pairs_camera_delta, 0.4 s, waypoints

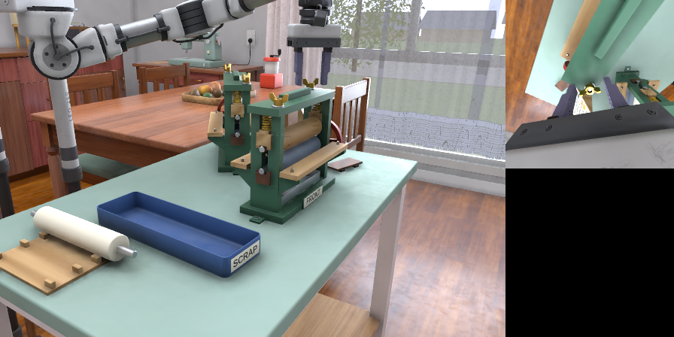R 135 -204 977, -1 95 33, -97 6 -22, 51. Base. Camera 1229, 1 -94 -33

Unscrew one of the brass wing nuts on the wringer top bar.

position x=-15 y=-6 z=+2 rotation rx=+0.2 ry=-0.4 rz=-0.2
